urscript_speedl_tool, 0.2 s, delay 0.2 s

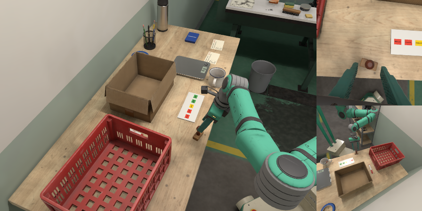R 193 854 699, -27 95 14, 45 -1 89, 53. Camera 953, 0 72 69, 100 0 0

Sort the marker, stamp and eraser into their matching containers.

speedl(in_tool([0.003, 0.004, 0.071, 0.00, 0.00, 0.00]), a=5)
rq_move(149)
